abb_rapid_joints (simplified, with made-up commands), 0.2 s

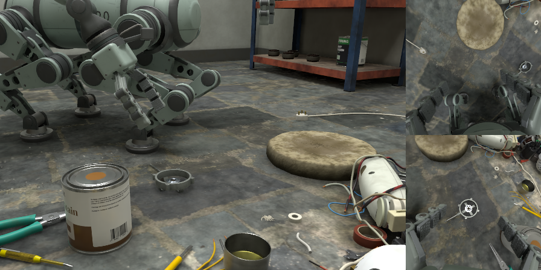R joints -41 43 -9 100 22 -20 17, 303 -364 161, 53 10 -85, 15 -99 -2, 116. L joints 42 15 -66 91 44 -97 63, 481 -10 335, 0 0 -100, 0 -100 0, 116. Torso joints 42. Camera 593 -1053 361, -25 92 -31, 96 26 1
T_ROB_R: MoveAbsJ [-40.5,42.9,-8.8,99.7,22.0,-20.1,16.6], v10, fine, tool0;
T_ROB_R: g_MoveTo 116.0;
T_ROB_L: MoveAbsJ [42.4,14.7,-65.5,91.2,44.2,-97.1,63.1], v10, fine, tool0;
T_ROB_L: g_MoveTo 116.0;
Set_torso [41.8];

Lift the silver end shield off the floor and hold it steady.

T_ROB_R: MoveAbsJ [-35.3,36.9,-14.3,82.7,17.8,5.3,12.4], v400, fine, tool0;
